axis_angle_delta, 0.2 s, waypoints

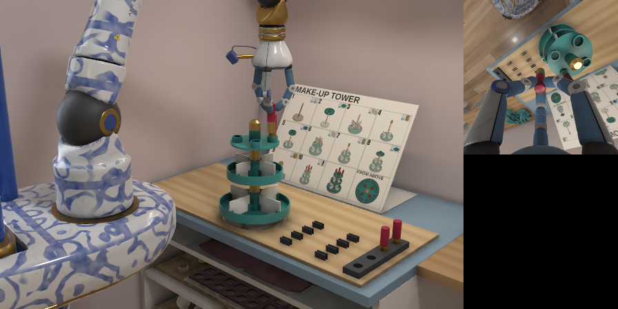R 509 22 314, 0 0 -100, 82 57 0, 12, tips 0 -15 144, 11 7 144, -12 7 144. Camera -367 -973 626, 58 76 -31, 79 -61 0

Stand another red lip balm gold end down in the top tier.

position: -0.7 3.7 -0.6; rotation: 0.10 0.13 0.99 3.0; gripper: 1.1; thumb: 0.0 2.2 -1.3; index: -2.6 -1.7 -2.0; middle: 2.7 -1.6 -2.0
